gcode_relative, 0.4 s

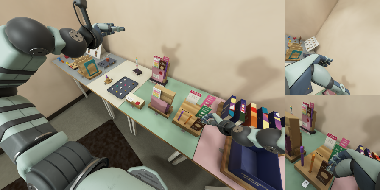R 496 -176 158, 7 45 -89, 99 -15 0, 0, tips 14 36 103, 18 50 103, 3 49 102, -9 34 55. L 509 305 553, 85 -52 -7, -51 -85 11, 81, tips 13 10 103, 18 -89 104, 3 -89 105, -11 -90 102. Base. Camera 126 31 673, 61 26 -75, 39 -92 0

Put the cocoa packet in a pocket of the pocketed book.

T1 G91 G1 X-6.5 Y7.2 Z54.4 A1.0 B-1.2 C0.5 S0.0
T2 G91 G1 X-0.3 Y0.0 Z0.1
